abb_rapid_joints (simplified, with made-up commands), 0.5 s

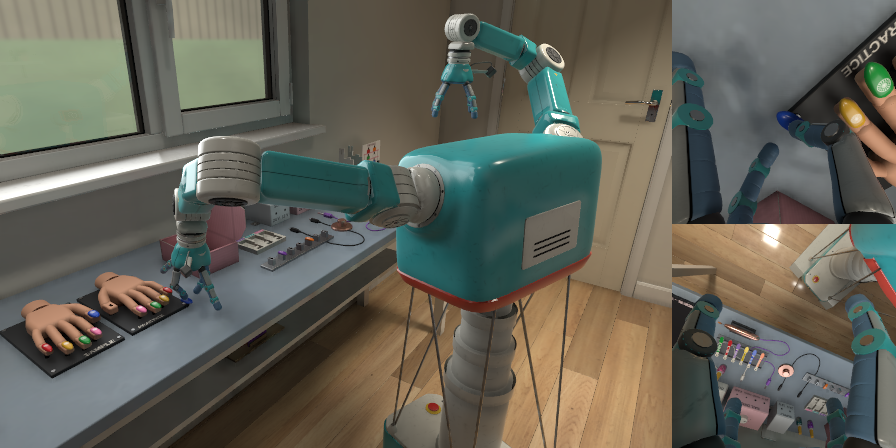R joints 126 68 -68 109 133 -106 -12, 328 -186 372, 0 0 -100, 0 100 0, 126, tips 0 -73 123, 72 0 123, 0 72 123, -72 0 123. L joints 53 109 -72 107 95 -57 -57, 368 583 30, 12 9 -99, -34 94 5, 17, tips 0 15 123, 90 0 114, 0 -16 123, -96 0 108. Torso joints 302. Base. Camera -557 834 560, 76 -53 -37, -57 -82 0
T_ROB_R: MoveAbsJ [126.1,67.8,-68.4,109.1,133.1,-105.9,-12.2], v10, fine, tool0;
T_ROB_R: g_MoveTo 126.1;
T_ROB_R: Set_thumb [0.0,-72.6,123.2];
T_ROB_R: Set_index [72.4,0.0,123.3];
T_ROB_R: Set_middle [0.0,72.4,123.3];
T_ROB_R: Set_ring [-72.4,0.0,123.3];
T_ROB_L: MoveAbsJ [52.6,109.1,-71.8,106.8,94.9,-56.5,-56.6], v10, fine, tool0;
T_ROB_L: g_MoveTo 17.4;
T_ROB_L: Set_thumb [0.0,15.0,123.0];
T_ROB_L: Set_index [90.0,0.0,113.8];
T_ROB_L: Set_middle [0.0,-15.9,123.1];
T_ROB_L: Set_ring [-96.1,0.0,108.5];
Set_torso [302.2];
Set_base [0.0,0.0,0.0];

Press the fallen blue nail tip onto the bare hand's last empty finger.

T_ROB_L: MoveAbsJ [52.6,109.0,-71.9,106.6,95.0,-56.4,-56.7], v10, fine, tool0;
T_ROB_L: Set_thumb [0.0,14.6,123.2];
T_ROB_L: Set_index [94.2,0.0,109.7];
T_ROB_L: Set_middle [0.0,-15.8,123.6];
T_ROB_L: Set_ring [-96.4,0.0,108.2];
